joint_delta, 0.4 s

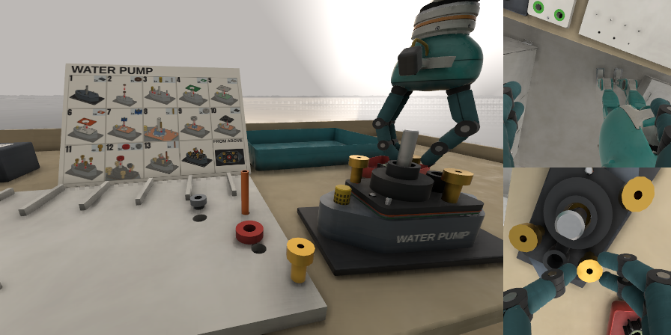R joints 41 102 -27 121 102 -86 28, 343 -397 111, -1 0 -100, 99 15 -1, 21, tips 0 -19 145, 12 19 146, -12 19 146. L joints 138 85 -83 101 -51 114 -37, 344 276 398, 0 0 -100, 0 -100 0, 126, tips 0 75 145, 12 -74 147, -12 -74 147. Torso joints 473. Base. Head -29 18. Camera 190 -45 189, 83 -45 -31, -48 -88 0

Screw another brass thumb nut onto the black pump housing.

R484496519500494496063499t500500500i500499500m500500500 B500500500 E501499
